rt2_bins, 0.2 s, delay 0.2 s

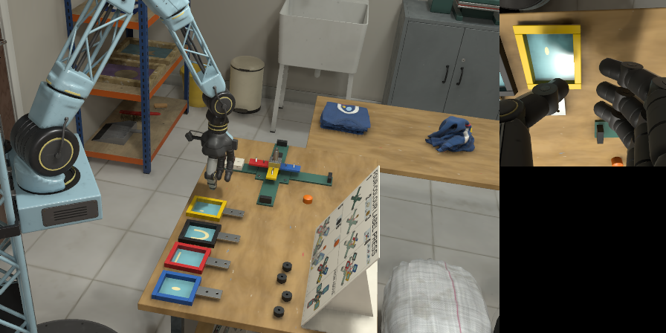R 569 76 94, 1 0 -100, 62 78 0, 34, tips 0 -29 176, 30 27 178, 0 27 178, -30 27 178. Base. Camera -28 -1409 1117, 37 77 -52, 92 -39 7

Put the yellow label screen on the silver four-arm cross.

0 126 127 120 128 127 130 197 128 128 128 128 128 128 128 128 128 128 128 128 128 128 128
